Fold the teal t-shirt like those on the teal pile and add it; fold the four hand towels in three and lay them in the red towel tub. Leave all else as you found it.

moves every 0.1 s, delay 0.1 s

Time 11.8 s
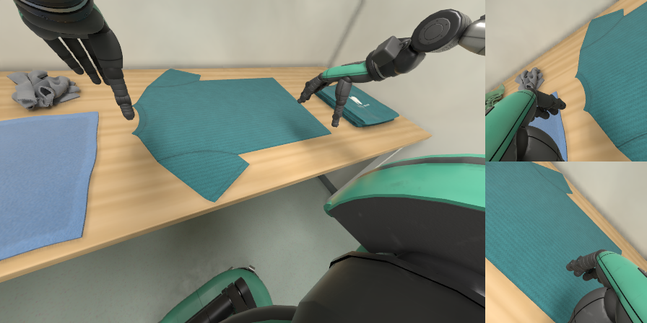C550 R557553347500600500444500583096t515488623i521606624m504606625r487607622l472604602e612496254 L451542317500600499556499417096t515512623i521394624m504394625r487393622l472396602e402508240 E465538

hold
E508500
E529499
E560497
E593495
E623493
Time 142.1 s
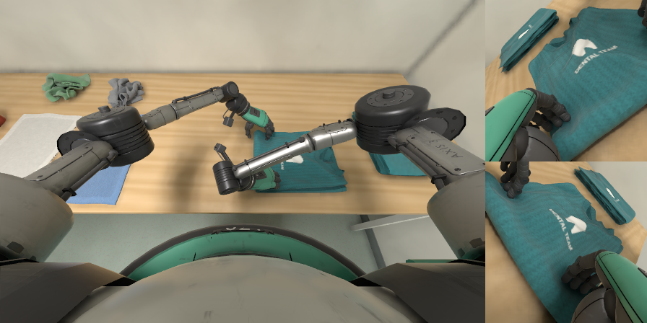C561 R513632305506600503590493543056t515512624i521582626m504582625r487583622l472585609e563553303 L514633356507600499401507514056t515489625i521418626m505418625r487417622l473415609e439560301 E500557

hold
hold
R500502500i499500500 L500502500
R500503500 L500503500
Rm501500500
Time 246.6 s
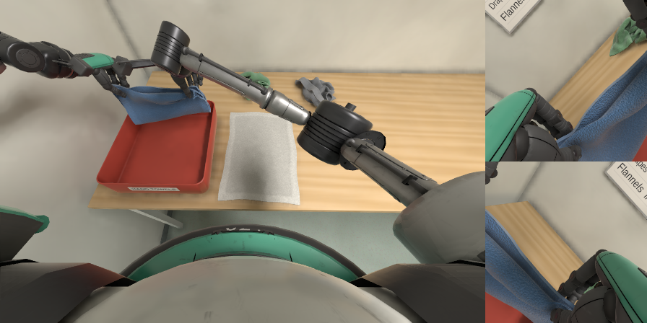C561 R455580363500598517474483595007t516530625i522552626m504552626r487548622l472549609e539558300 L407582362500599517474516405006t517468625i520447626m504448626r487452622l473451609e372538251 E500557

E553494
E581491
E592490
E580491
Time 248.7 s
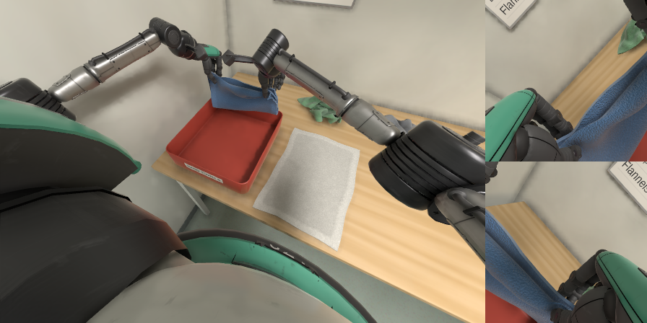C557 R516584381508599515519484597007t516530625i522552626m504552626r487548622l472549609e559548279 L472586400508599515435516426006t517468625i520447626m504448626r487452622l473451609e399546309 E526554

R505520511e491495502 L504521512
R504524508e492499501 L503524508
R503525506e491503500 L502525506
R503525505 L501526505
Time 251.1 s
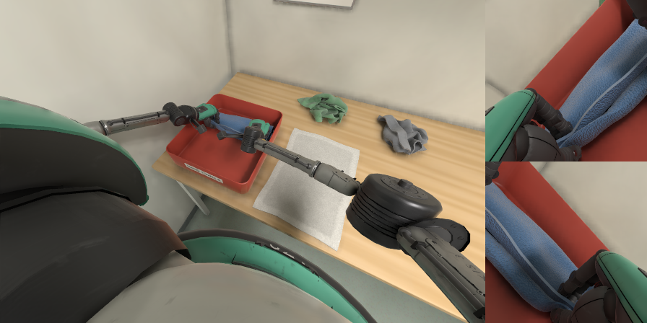C557 R508629366512596524518474595007t516530625i522552626m504552626r487548622l472549609e557568271 L464631386512596525436527428006t517468625i520447626m504448626r487452622l473451609e394556298 E526554

hold
Rr500499500 Lr500500499
R500500499t500508497i500499499m500504499r499507501l498508501 Lt499493498i501500499m500496500r500492501l497493501
Rt499493499i500517501m500518500r499521502l497523502 Lt498508500i501484501m500485501r498478501l497479502
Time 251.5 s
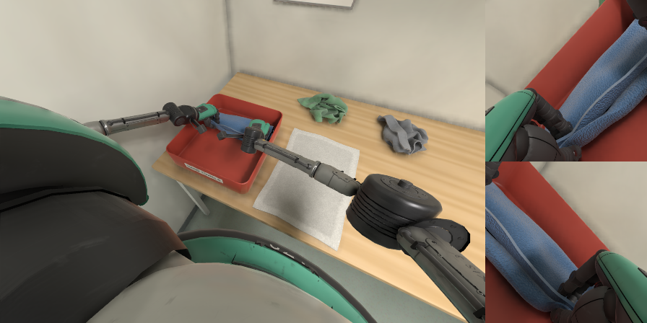C557 R508629366512596525518473595007t516530625i522552626m504552626r487548622l472549609e557568271 L464631386512596525436527428006t517468625i520447626m504447626r487452622l473450609e394556298 E526554

R500500499t499482499i499525500m500530500r499528501l500531500 Lt498519499i500473499m500473500r499467501l499471501
R499500499499500501500t499479499i499525499m500523499r500526499l501524499 L500499499499500500500t498522499i499477499m500478499r500477499l502473499
R499499499t500486500i499518498m500514499r502514498 Lt500515499i500484498m500486499r502490498
R499499499t500495500i500508499r502508498l502507499 Lt500506500m500493499r502495498l502493498
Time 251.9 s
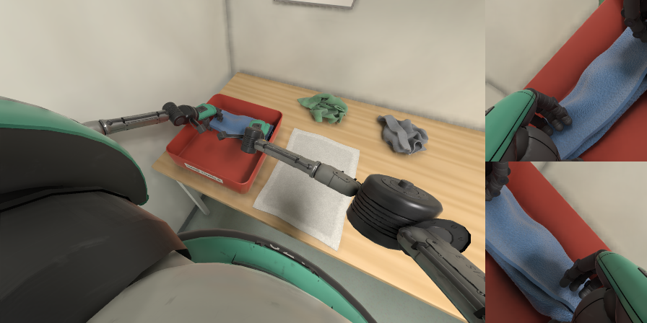C557 R508630365512596524518474595050t515514624i521578626m504580625r486578623l471580610e557568271 L464631386512596524436526428049t515486624i521422626m504422625r486421623l471420611e393556298 E526554

R499499498499500500500 L501499500499500501500t500501500
Rr500502500 Lm500498500
R499499499i500499500 Ll500499500
hold
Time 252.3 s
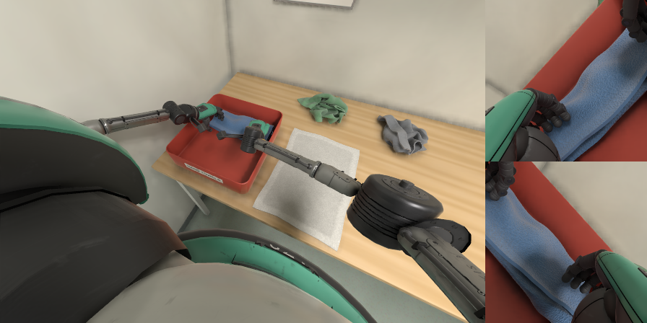C557 R508629364511597523518475595056t515511624i521583625m504583625r488583622l473585609e557568271 L464631386511597523436525428056t515489624i521417625m504418625r488418621l473415609e394555299 E526554

R500499499499500501500 L500499499499500500500
R500499499
R500499499
R499500498
R500500498499500500500 L500500500499500501500
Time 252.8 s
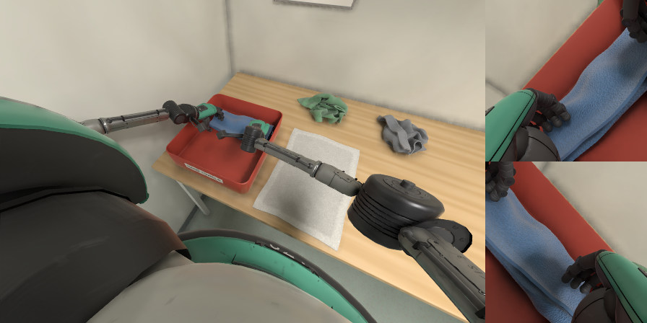C557 R507629364511597522518476595056t515511624i521582625m504583625r488583622l473585609e557568271 L464631385511597522436524427056t515489624i521417625m504418625r488418621l472415609e394555299 E526554

L500499500
R500499499
R499499499499500501500
R499499499 L500500500499500500500
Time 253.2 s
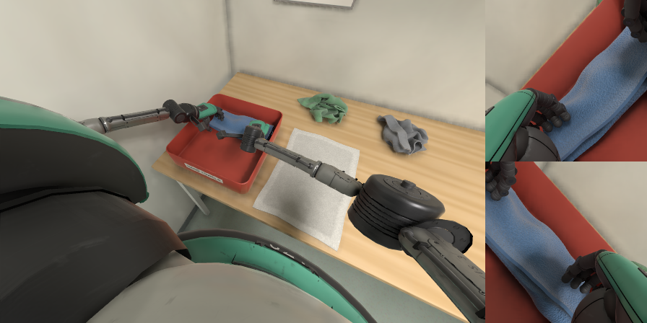C557 R507629363511597521518477596056t515511624i521582625m504583625r488583622l473585609e558568271 L464631385510597521435523427056t515489624i521417625m504418625r488418621l472415609e394555299 E526554

hold
R500499499
L500499500
hold
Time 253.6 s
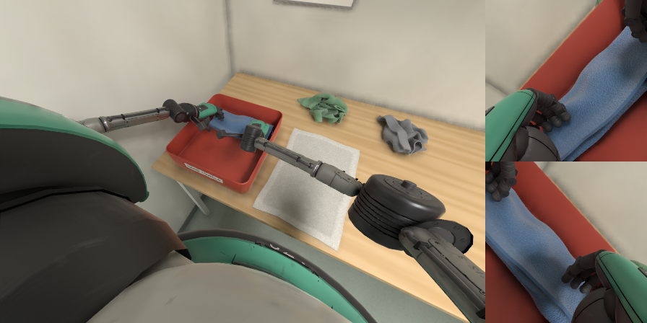C557 R507629363510597520518478596056t515511624i521582625m504583625r488583622l473585609e558568270 L464631385510597520435522427056t515489624i521417625m504418625r488418621l472415609e394555300 E526554

hold
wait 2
R500497500499500500500 L499497498499500501500
R500493500498500501500 L499493496498500501500
R500485501497500502500 L499485495497500502500
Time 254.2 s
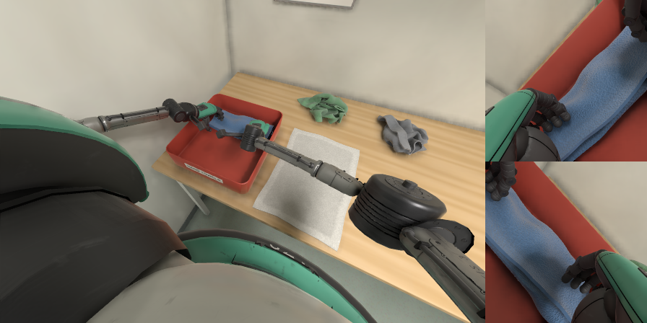C557 R507628363510598519518479596056t515511624i521582625m504583625r488583622l473585609e558568271 L464630385510598519435521427056t515489624i521417625m504418625r488418621l472415609e394554299 E526554

R501479501496500502500 L499479496496500502500
R502472502495500502500 L500472498495500502500
R504469503494500503500e507485507 L502469501494500502500
R507468507495500502500e509477510 L506468505495500502500
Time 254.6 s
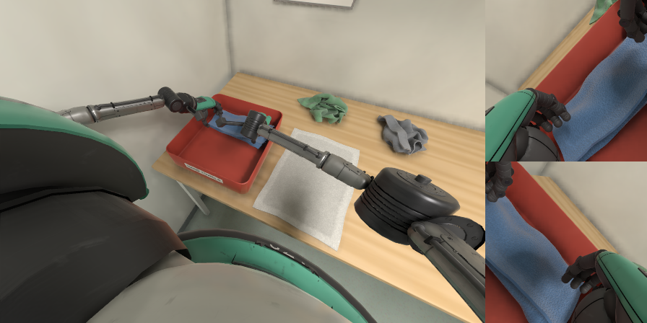C557 R508617364506599512519487597056t515511624i521582625m504583625r488583622l473585609e561564273 L463619384506599512435514425056t515489624i521417625m504418625r488418621l473415609e392548300 E526554

R509469510497500502500e508474511 L510469509496501502500
R512471512497500501500e508472510 L512471511497500502500
R515472512497500502500e508475508 L513471512497500501500
R518474509497500502500e511482504 L518475508497500501500
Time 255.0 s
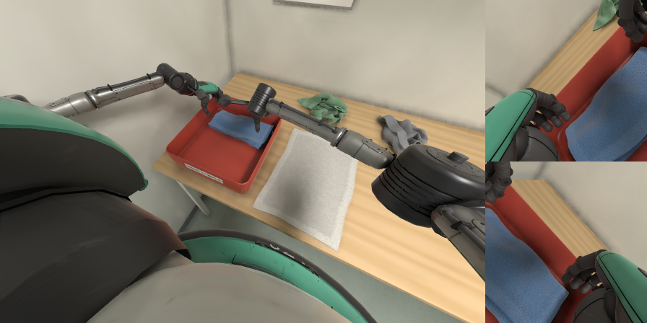C557 R512605368504600507519492598056t515511624i521582625m504583625r488583622l473585609e564553277 L468607388504600507434508425056t515489624i521417625m504418625r488417621l473415609e395549304 E526554

R521476505497500501500e515484501 L522476505498500501500
R526481500498500501500e521487498 L526481500498500501500
R529485496e525491495 L528484496498500501500
R528489494499500501500 L527489494
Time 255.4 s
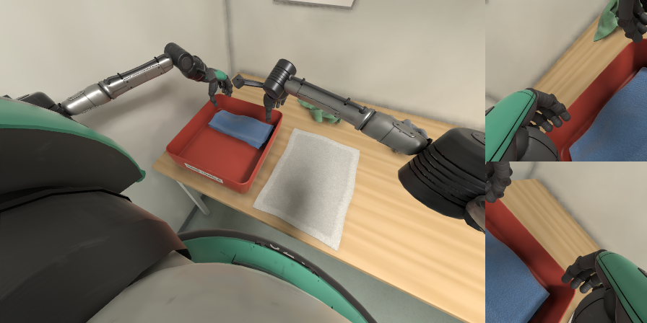C557 R521598369502600505519495598056t515511624i521582625m504583625r488583622l473585609e570548277 L477599389503600504434505425056t515489624i521417625m504418625r488417621l473415609e400551308 E526554

R523493493 L524493493
R516495495499500500500 L517496494
R510497497 L510497496499500500500
R505499498 L504499498
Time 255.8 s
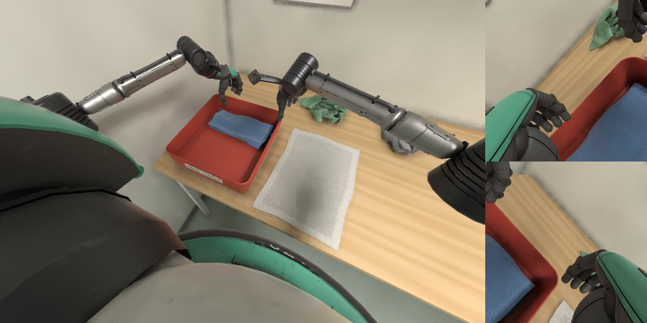C557 R529595366502600504519496598056t515511624i521582625m504583625r488583622l473585609e578547274 L485596386502600504434504425056t515489624i521417625m504418625r488417621l473415609e404554311 E526554

hold
R500500500
hold
B500499500
B496493500
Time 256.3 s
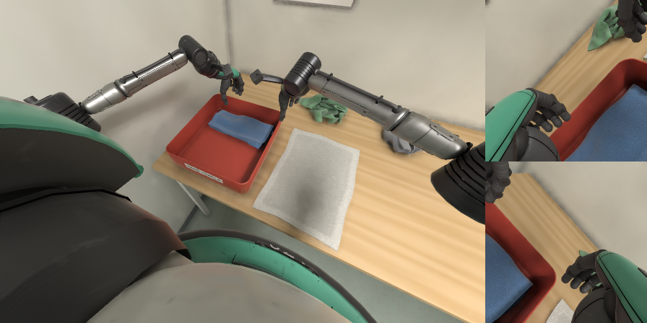C557 R530595366502600503519496598056t515511624i521582625m504583625r488583622l473585609e579547273 L486596386502600503434503425056t515489624i521417625m504418625r488417621l473415609e405554312 E526554

B489482499
B483471499
B480466499
B481468499
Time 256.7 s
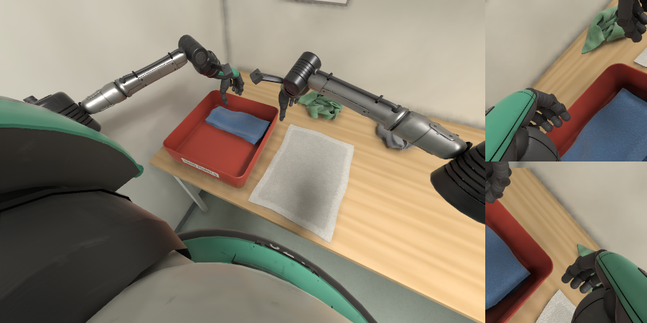C557 R530595366502600503519496598056t515511624i521582625m504583625r488583622l473585609e579547273 L486597386502600503434503425056t515489624i521417625m504418625r488417621l473415609e406554311 E526554

B486477499
R497502503499500500500 L497503504500500500500 B494489499
hold
hold
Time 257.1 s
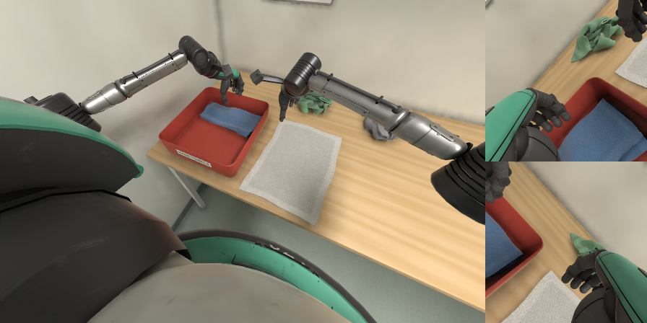C557 R530595366501600503519496598056t515511624i521582625m504583625r488583622l473585609e579547274 L486596386501600504434504425056t515489624i521417625m504418625r488417621l473415609e405555312 E526554

L499501502
hold
hold
hold
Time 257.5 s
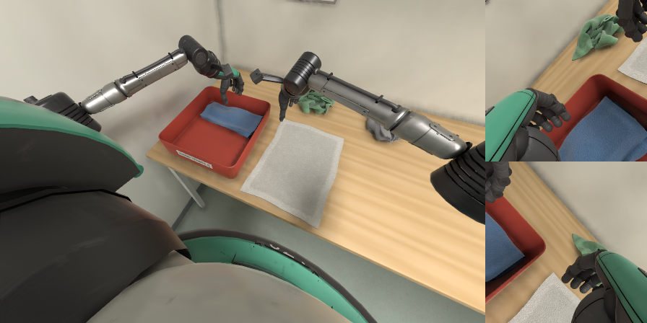C557 R530595366502600503519497598056t515511624i521582625m504583625r488583622l473585609e579547274 L486596386502600503434503425056t515489624i521417625m504418625r488417621l473415609e405554312 E526554

hold
hold
hold
hold
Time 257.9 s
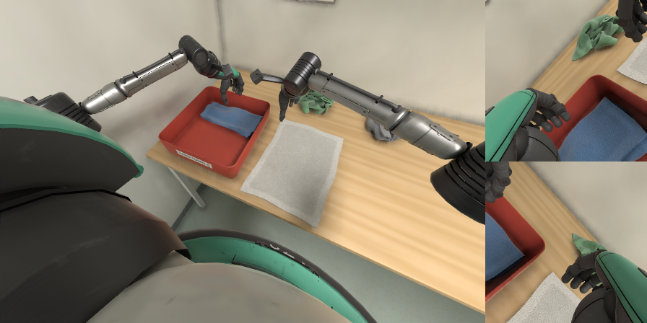C557 R530595366502600503519497598056t515511624i521582625m504583625r488583622l473585609e579547273 L486597386502600503434503425056t515489624i521417625m504418625r488417621l473415609e406554311 E526554

E494501
E471503
E441507
E415510
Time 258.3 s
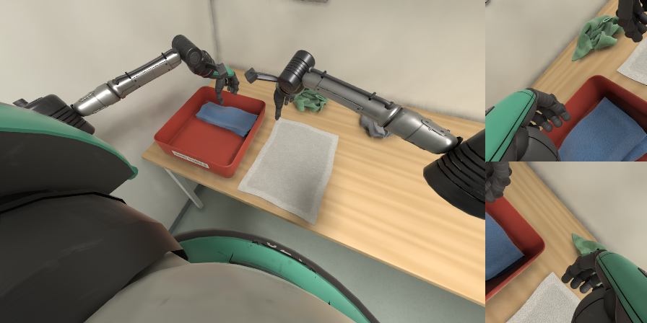C558 R523595368501600503514497599056t515511624i521582625m504583625r488583622l473585609e577547278 L478596385501600503438503421056t515489624i521417625m504418625r488417621l473415609e401554307 E522555

E409510
E425508
hold
hold
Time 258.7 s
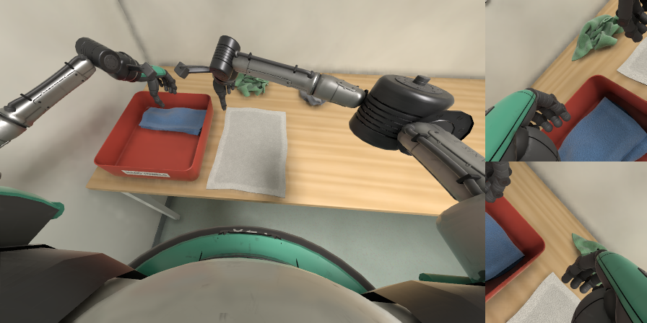C560 R476594369500600503479497598056t515511624i521582625m504583625r488583622l473585609e557546303 L427596370500600504469503405056t515489624i521417625m504418625r488417621l473415609e382554270 E503557

hold
hold
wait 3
R504500497t500505500i500495500m500495500r500495500l500496500 L504500497t500494500i500505500m500505500r500505500l500505500
R509500494 L508500494
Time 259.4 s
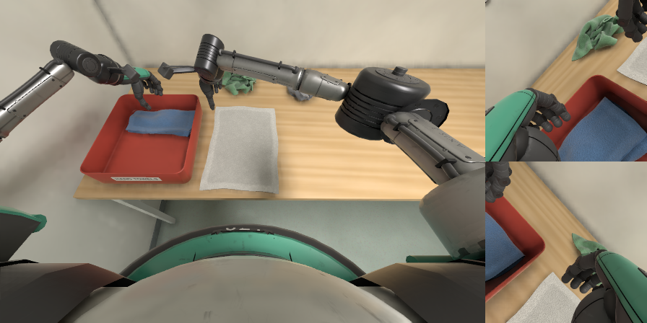C561 R470594368500600503475497597056t515511624i521582625m504583625r488583622l473585609e554546306 L421596367500600504473503404056t515489624i521417625m504418625r488417621l473415609e380554265 E500557

R518500489500501500500t500505500i500495500m500495500r500495500 L515500489500499500500i500505500m500505500r500505500l500504500
R525500484499501500500i500499500m500499500l500497500 L522500485499499500500t500497500i500501500m500501500l500502500
R532502479499501500500t500507500i500496500m500498500 L529501480499498500500t501493500i500504500m500501500
R536503476499502500500t499500500i500499500m501500500 L532501477499498500500t500499500i500500501
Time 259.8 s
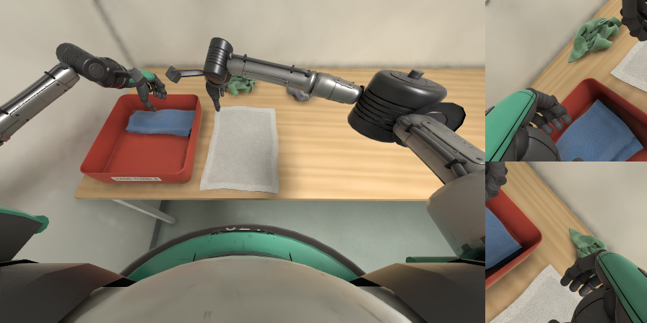C561 R478594363500600503476497597045t515517624i521577625m504578625r488577622l473580610e566548304 L428596362500600503474503403045t515483624i521422625m504423625r488423621l472420609e380554263 E500557

R538504474499502500500t500504500i500497500m500498500e541501489 L533502475499498500500t500496500i500503500m500503500
R537505473498501500500t500498500i500501500m500499500 L532503475499498500500t500503500i500499500m500501500
R535506472498501500500 L531504473499498500500
R534506471498502500500 L531505472498498500500t500503500i500499500
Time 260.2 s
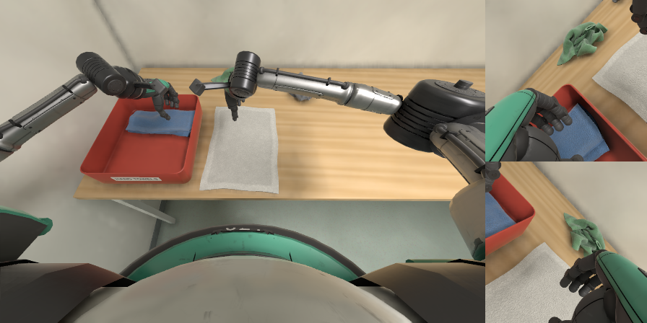C561 R493596352500600502478498598041t515519624i521575625m504576625r488577622l473579610e583549298 L442597351500600502478502403041t515481624i521424625m504425625r488423621l472421609e380556262 E500557

R532507469 L530505470498498500500
R530508467498502500500 L528507468499498500500
R528510465e528500480 L526509466499498500500
R525512464499502499500e526500480 L524511465499498500500
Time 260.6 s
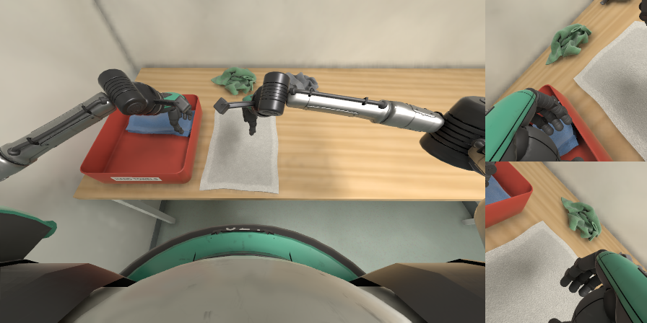C561 R505599340499600501480499598043t515518624i521576625m504576625r488577622l473579610e593550292 L452599340500600501480501402044t515483624i521424625m504424625r488423621l472421609e381559262 E500557

R522515463500502499500e523502479 L522514464
R520516464500502500500 L521516464500499500500
R519518464499502500500 L519519463500498500500
R518520464 L518521464
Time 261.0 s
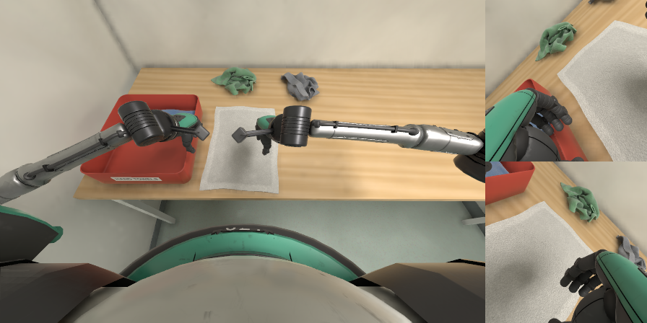C561 R516606323499600501484499599043t515518624i521576625m504576625r488577622l473579610e605552280 L463605323500600501483501401044t515483624i521424625m504424625r488423621l472421609e383565258 E500557

R514523464499502499500 L515524466499498500500
R510526465 L512527468
R507527470 L508529473e502508489
R504524476500500500500e503507490 L505527480500500500500
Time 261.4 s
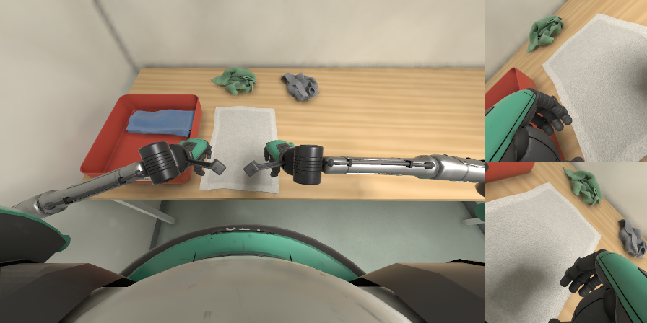C561 R521616309500600500486500599043t515518624i521576625m504576625r488577622l473579610e610556272 L469616309500600500485500401044t515483624i521424625m504424625r488423621l472421609e385570253 E500557

R502518485e501505495 L502521488
R501512493 L501514494
hold
R500502500 L500502500
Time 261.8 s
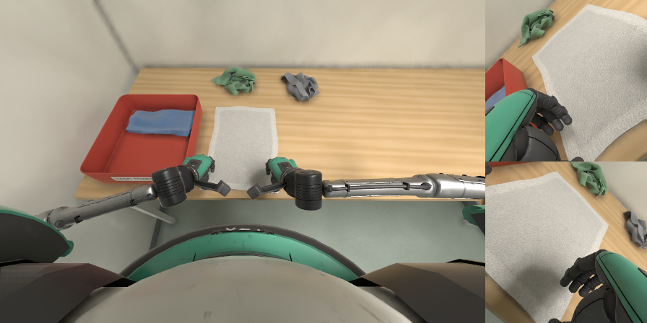C561 R522623303500600500486500599043t515518624i521576625m504576625r488577622l473579610e610557270 L470624304500600500486500401044t515483624i521424625m504424625r488423621l472421609e385571251 E500557

hold
hold
R500502500 L500502500
R500505500 L500505500
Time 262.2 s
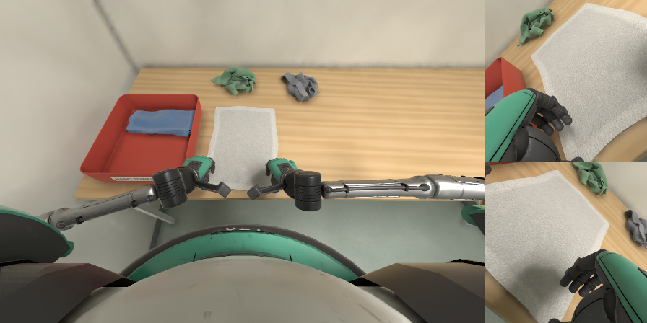C561 R522623303500600500486500599043t515518624i521576625m504576625r488577622l473579610e610557270 L470624304500600500486500401044t515483624i521424625m504424625r488423621l472421609e385571251 E500557

R500510499 L500511500
R500514499 L500515499
R500516499 L500518499
R500516499 L500517499
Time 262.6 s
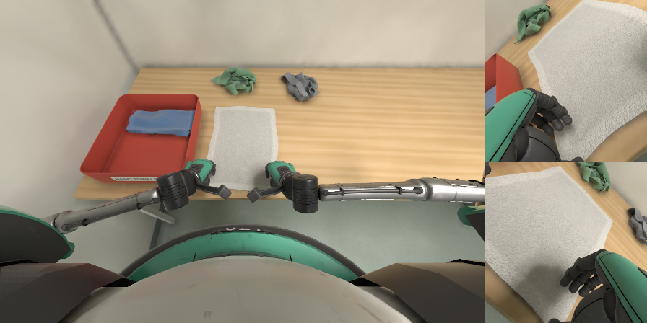C561 R522629303500600500486500599043t515518624i521576625m504576625r488577622l473579610e609559270 L470630304500600500486500401044t515483624i521424625m504424625r488423621l472421609e386573249 E500557

R500512500 L500513499
R500507500 L500508500
R500503499
hold
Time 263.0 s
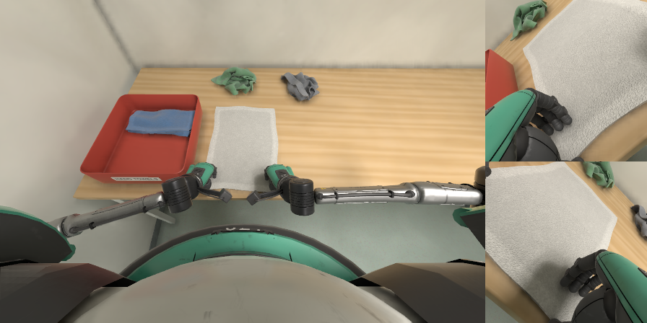C561 R522632303500600500486500599043t515518624i521576625m504576625r488577622l473579610e608561270 L470634304500600500485500401043t515483624i521424625m504424625r488423621l472421609e387574249 E500557

R500500500 Lm500499500
hold
hold
R500501500m500501500 L500502500m500499501
R500503500 L500503500
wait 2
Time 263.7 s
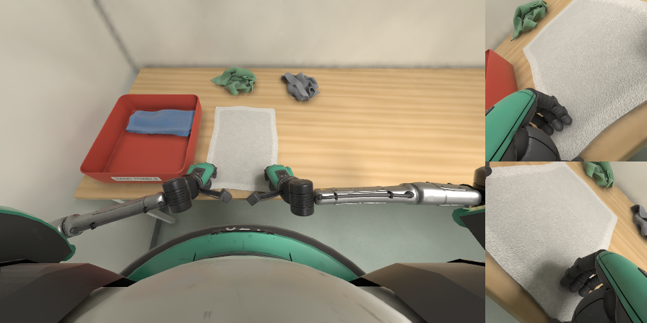C561 R522633303500600500486500599043t515518624i521576625m504576625r488577622l473579610e608561270 L470634304500600500486500401043t515483624i521424625m504425625r488423621l472421609e387574249 E500557

R500503500m500501501 Lm499498500
R500504500
Ri500501500 Lm499498501
Lm500498501
Rm501502501
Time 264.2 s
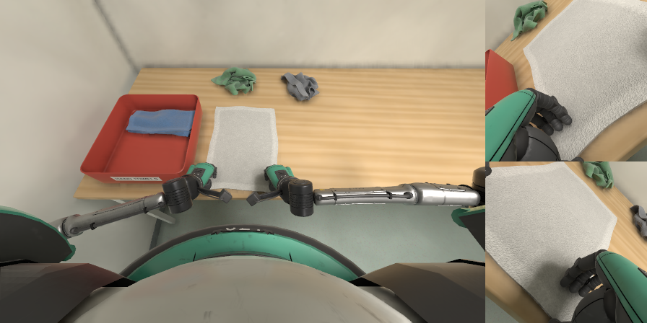C560 R522633303500600501486499599043t515518624i521575625m504575625r488577622l473579610e608561270 L470634304500600501486501401044t515483624i521424625m504424625r488423621l472421609e387574249 E500557

Li500500501
Rt500503500i500498500m500499501r500497500l500499500 Lt500497500i500502500m500501501r500503500l500502500
R500503501t500505500i500496500m500496501r500495500l500497500 L500502501t500495500i500505500m500504500r500505500l500504500
R500503502t500505500r500495500 L500502503i500506500m500505500l500504500
R500503502t500505500i500496500m500496500r500495500l500497500 L500502503t500496500m500505500r500505500l500504500
R500503502t500504500i500496500m500496500r500495500l500497500 L500502503t500496500i500506500m500505500r500505500l500505500
R500502502t500504500i500496501m500496501r500495500l500497500 L500502503i500506500m500505500r500505500
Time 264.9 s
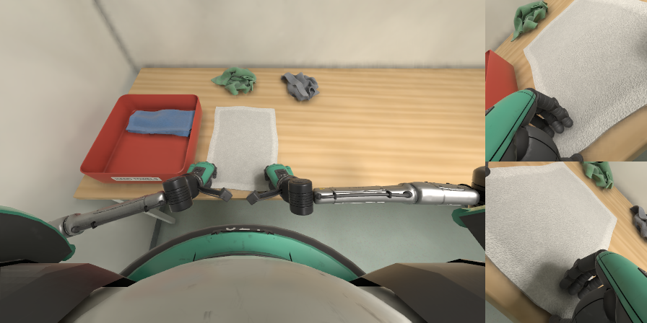C561 R522633304500600501486499599034t515523625i521571625m504571625r488571622l473576610e608561270 L470634305500600501486501401034t515478624i521428626m504429625r488429621l472425609e387574249 E500557

R500502502t500505500i500496501m500496501r500495500l500496500 L500502503t500496500i500506500m500505500r500505500l500505500
R500503503t500505500i500495500m500496501r500495500l500496500 L500502502t500496500i500506500m500504500r500505500l500505500
R500503503t500505500i500493500m500495500r500495500l500496500 L500502502t500496500i500507499m500504500r500505500l500505500
R500503503t500505500i500494500m500495500r500495500l500495500 L500502503t500496500i500507499m500504500r500505500l500505500
